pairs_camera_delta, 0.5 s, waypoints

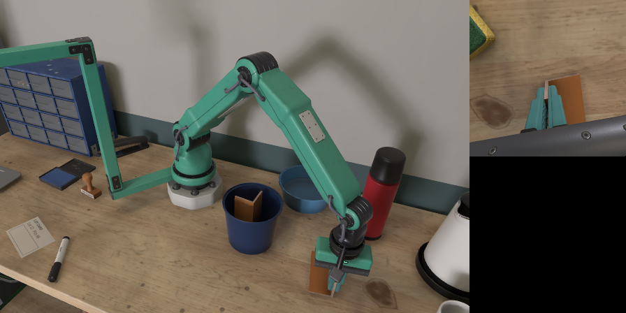R 227 291 785, -2 83 56, -97 -14 18, 4. Camera 712, 1 -83 -55

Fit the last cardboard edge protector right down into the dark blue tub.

position x=+4 y=-87 z=-57 rotation rx=-1.1 ry=-0.2 rz=-1.5 grip=-4
